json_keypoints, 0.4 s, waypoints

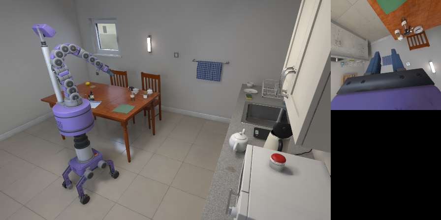R 481 -73 512, 68 -12 -72, 16 99 -1, 32. Base. Camera -813 -1724 1078, 72 52 -45, 58 -82 -2
{"arm": {"points": [398.8, -58.2, 598.2, 476.4, -98.3, 512.0, 484.9, -47.5, 511.4]}, "base": [0.0, 0.0, 0.000]}

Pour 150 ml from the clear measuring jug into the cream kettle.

{"arm": {"points": [398.7, -58.3, 598.3, 476.3, -98.4, 512.1, 484.8, -47.6, 511.5]}, "base": [-1.1, 127.7, 0.047]}
